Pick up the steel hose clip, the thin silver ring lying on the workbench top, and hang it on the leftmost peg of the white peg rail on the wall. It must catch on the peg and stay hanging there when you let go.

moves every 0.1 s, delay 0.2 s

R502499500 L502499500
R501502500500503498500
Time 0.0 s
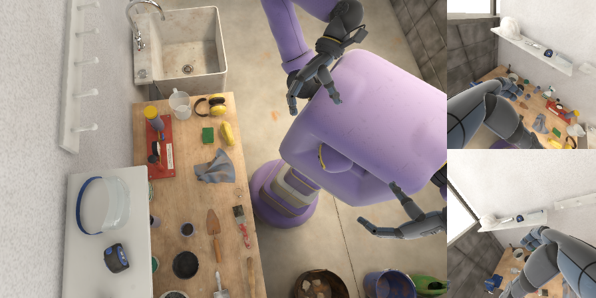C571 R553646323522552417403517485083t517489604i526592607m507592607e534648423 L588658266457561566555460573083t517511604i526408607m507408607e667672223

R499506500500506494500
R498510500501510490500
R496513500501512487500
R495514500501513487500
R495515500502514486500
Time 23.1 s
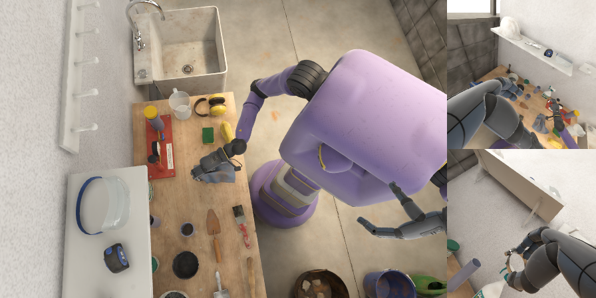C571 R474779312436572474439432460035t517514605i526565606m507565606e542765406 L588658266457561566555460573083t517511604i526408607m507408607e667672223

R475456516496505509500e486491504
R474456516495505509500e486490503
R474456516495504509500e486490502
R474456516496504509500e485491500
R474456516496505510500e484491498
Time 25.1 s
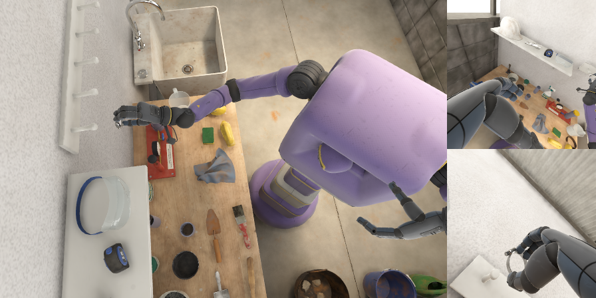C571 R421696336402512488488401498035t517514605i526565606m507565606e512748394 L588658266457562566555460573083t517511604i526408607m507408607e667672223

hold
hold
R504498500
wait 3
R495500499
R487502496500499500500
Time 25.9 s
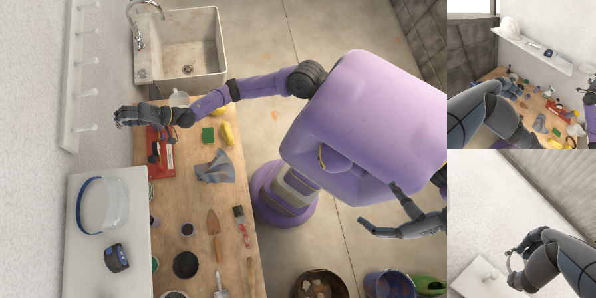C571 R422696336402512488488401498035t517514605i526565606m507565606e512748394 L588658266457562566555460573083t517511604i526408607m507408607e667672223

R482503494
R481504495500499500500
R481503496
R482502497
R482501497
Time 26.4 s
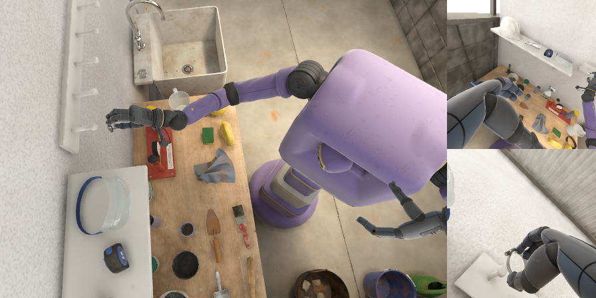C571 R415698334402513487487401498035t517514605i526565606m507565606e510747389 L588658266457562566555460573083t517511604i526408607m507408607e667672223

R482501497
R483500498t499507499
R485500498
R486500498
R486501498
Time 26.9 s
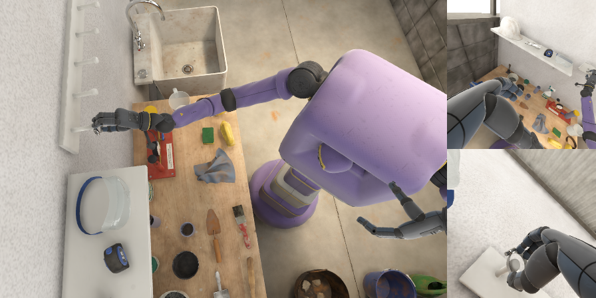C571 R403700332402513486487401498035t517514605i526565606m507565606e506744380 L588658266457562566555460573083t517511604i526408607m507408607e667672223

R487502499
R488503499
R493504500
R499504500
hold
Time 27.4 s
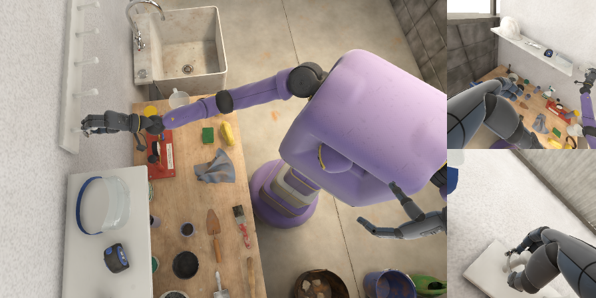C571 R394702331402513486487401498035t517514605i526565606m507565606e502738376 L588658266457562566555460573083t517511604i526408607m507408607e667672223

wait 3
Rt500505499i500496499m500498499
Rt500502500i500499500m500499500
Rt500499500i500501500m500501500
Rt500497500i500504500m500504500
Rt500495500i500505500m500505500
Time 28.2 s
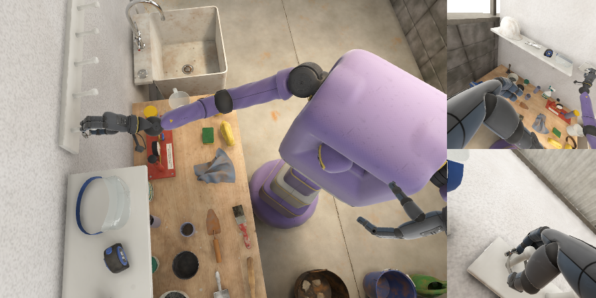C571 R393703331402513486487401498035t517514605i526565606m507565606e502738376 L588658266457562566555460573083t517511604i526408607m507408607e667672223

Rt500492500i500508500m500509500
Rt500494500m500506500
Rt500497500
hold
hold
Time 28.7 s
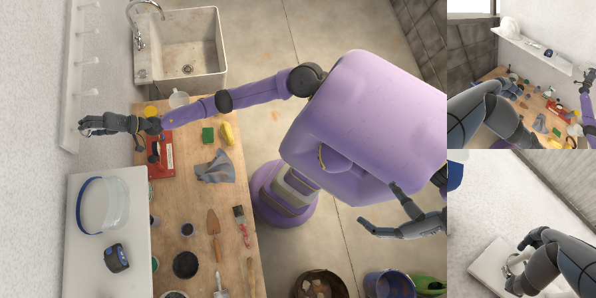C571 R393703331402513486487401498052t516506605i526574606m507574606e502738376 L588658266457562566555460573083t517511604i526408607m507408607e667672223

Rt500495500i500505500m500505500
R508498501t501487500i500515500m500515500
R515497502
R524496503t500491499
R531494505
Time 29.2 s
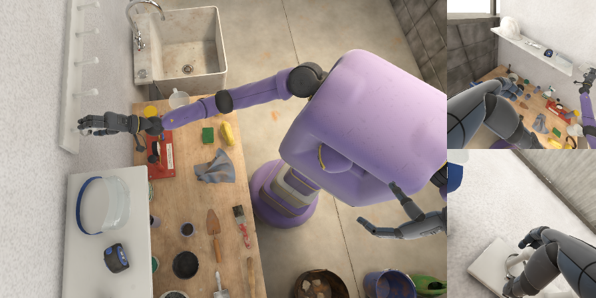C571 R395703331402513486487401498070t517498606i526583607m507583607e502738376 L587658266457562566555460573083t517511604i526408607m507408607e667672223

R539493506e515519519
R544492507e515516526
R543493506e514513525
R538493505e512509520
R530494504
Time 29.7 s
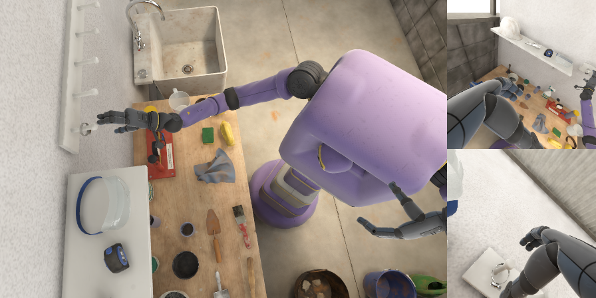C571 R410701333402513486487401498081t517492605i526589606m507589606e510748385 L588658266457562566555460573083t517511604i526408607m507408607e667672223

R522495503
R513497501
R506498501
hold
hold
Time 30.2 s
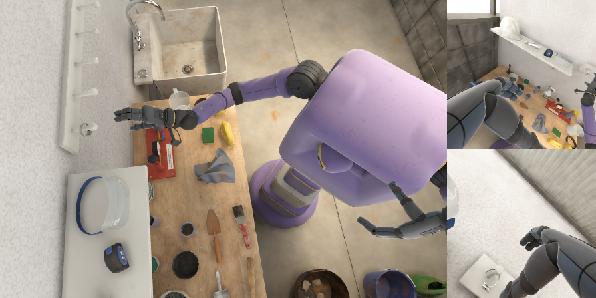C571 R424699335402513486487401498081t517492605i526589606m507589606e515751392 L588658266457562566555460573083t517511604i526408607m507408607e667672223

hold
hold
hold
hold
hold
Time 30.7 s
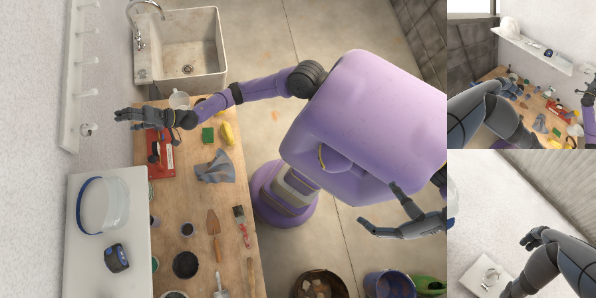C571 R424700335402513486487401498081t517492605i526589606m507589606e515752393 L588658266457562566555460573083t517511604i526408607m507408607e667672223

hold
hold
hold
hold
hold
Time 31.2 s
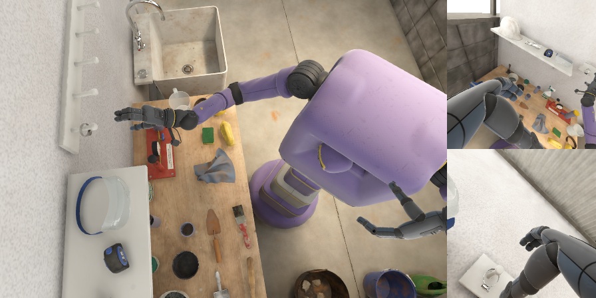C571 R424700335402513486487401498081t517492605i526589606m507589606e515752392 L588658266457562566555460573083t517511604i526408607m507408607e667672223

hold
hold
hold
hold
hold
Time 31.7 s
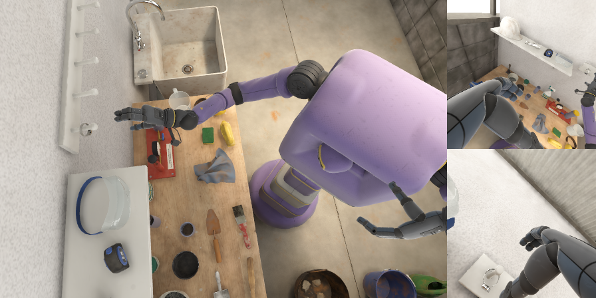C571 R424700335402513486487401498081t517492605i526589606m507589606e515752392 L588658266457562566555460573083t517511604i526408607m507408607e667672223

hold
hold
hold
hold
hold
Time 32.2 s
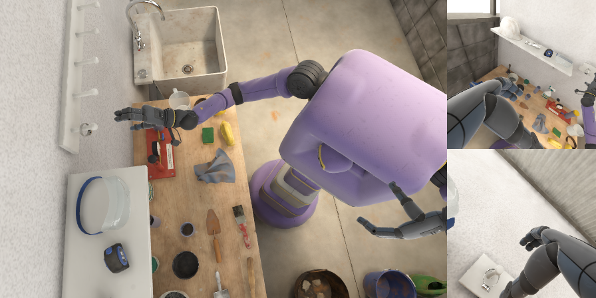C571 R424700335402513486487401498081t517492605i526589606m507589606e515752392 L588658266457562566555460573083t517511604i526408607m507408607e667672223

done
